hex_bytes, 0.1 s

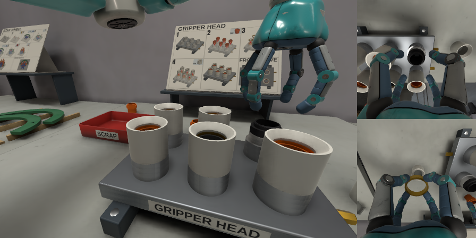R 323 34 128, 0 100 1, -49 -1 87, 43, tips 0 -27 123, 27 0 122, 0 29 123, -29 0 123. L 154 51 226, 0 100 -1, 87 0 49, 69, tips 0 41 123, 41 0 123, 0 -41 123, -41 0 123. Base. Head 34 21. Camera 216, 0 35 94, 100 0 0

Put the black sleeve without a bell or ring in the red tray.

800800800800800800C6980080080080080080080080080D8008008007F57F78888008008008D580083D80D85780081A8007AB80D7AC80080D800800800800800
